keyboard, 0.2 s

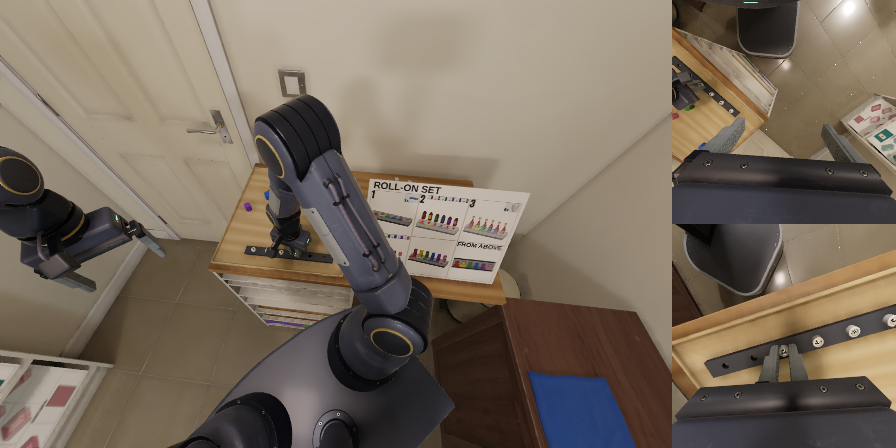R -133 710 380, 0 100 0, -94 0 33, 13. L -390 415 191, 0 100 0, -82 0 -58, 110. Base. Head -35 55. Camera 739, 0 82 57, 100 0 0

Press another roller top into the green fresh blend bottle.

R> d1 r17 x13
